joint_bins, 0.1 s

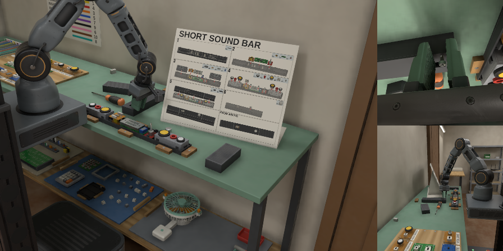R joints 34 33 119 19 39 36, 379 -170 48, -2 26 -97, -100 -6 0, 18. Torso joints 483. Base. Camera -635 -1152 695, 72 52 -46, 60 -80 4

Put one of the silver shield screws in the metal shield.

124 125 132 116 120 142 48 128 128 128 128
